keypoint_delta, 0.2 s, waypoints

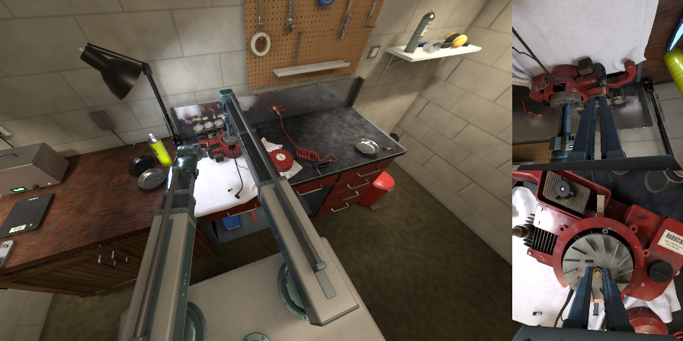R -153 696 871, 0 100 -1, 78 1 62, 14. L -262 625 622, -7 70 71, -99 0 -10, 5. Camera 861, 0 77 63, 100 0 0

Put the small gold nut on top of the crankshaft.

R501500500488500491511501509 L500500500495501500504501501
